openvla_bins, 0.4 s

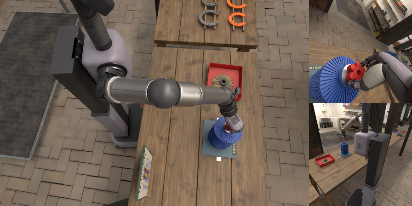R 342 104 880, 9 37 92, 56 75 -35, 24, tips 12 13 105, 13 61 105, 5 38 53, -9 36 47. Base. Camera 1141, -8 -37 -92

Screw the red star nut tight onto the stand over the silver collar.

128 128 128 133 148 180 29 129 128 128 128 128 128 128 128 128 128 128 128 128 128 128
